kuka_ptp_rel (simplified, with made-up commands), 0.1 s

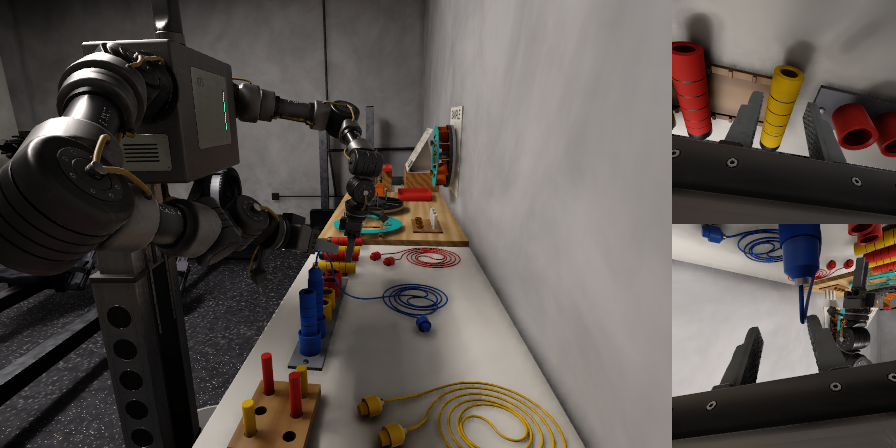R joints 43 66 -97 138 17 -29 -141, 399 -171 218, 60 67 -44, -77 62 -11, 46. L joints 82 23 -119 95 -63 -1 -24, 445 204 69, -17 1 -98, -9 -100 0, 42. Torso joints 835. Base. Camera 473 -924 474, -6 96 -26, 100 5 -2

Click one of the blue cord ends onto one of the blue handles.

R: PTP_REL {A1 6.18, A2 -2.80, A3 -0.10, A4 -2.87, A5 -9.95, A6 0.34, A7 7.13}
L: PTP_REL {A1 -0.02, A2 -0.01, A3 -0.01, A4 -0.13, A5 0.02, A6 0.08, A7 -0.11}
